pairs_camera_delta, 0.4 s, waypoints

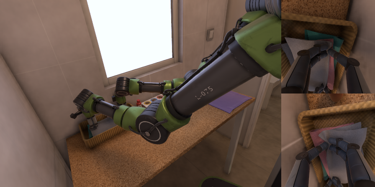R -115 111 841, 4 81 59, 54 48 -69, 0, tips 0 -9 142, 12 9 145, -12 9 145. L -269 175 765, 4 81 59, -54 -48 69, 0, tips 0 7 143, 12 -8 145, -12 -8 145. Base. Camera 517, -13 -88 -45

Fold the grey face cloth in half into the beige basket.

R: position x=-1 y=+0 z=+2 rotation rx=+0.3 ry=-0.1 rz=+0.2 grip=-1 thumb thumb_x=+0 thumb_y=+11 thumb_z=-6 index index_x=+0 index_y=-10 index_z=-4 middle middle_x=+0 middle_y=-11 middle_z=-5 | L: position x=-2 y=-1 z=+2 rotation rx=+0.5 ry=-0.1 rz=+0.3 thumb thumb_x=+0 thumb_y=-7 thumb_z=-3 index index_x=+0 index_y=+6 index_z=-2 middle middle_x=+0 middle_y=+5 middle_z=-2 | base forward=+0 left=+0 turn_left=+0.0
